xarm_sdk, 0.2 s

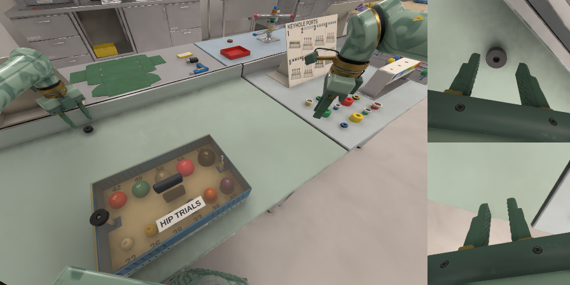R 611 -253 161, 0 -1 -100, 94 -33 0, 24. L 565 590 55, 1 -1 -100, 93 -37 1, 50. Base. Camera 193 11 456, 64 9 -76, 14 -99 0
right.set_servo_cartesian([610.7, -252.9, 161.4, 179.8, 0.3, 70.6])
right.set_gripper_position(184)
left.set_servo_cartesian([565.2, 589.7, 55.1, 179.5, 0.2, 68.0])
left.set_gripper_position(384)
base.move(0.0, 0.0, 0.0)

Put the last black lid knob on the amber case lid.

right.set_servo_cartesian([610.5, -253.2, 161.5, 179.8, 0.3, 70.6])
left.set_servo_cartesian([564.9, 590.1, 55.9, 179.4, 0.0, 68.2])
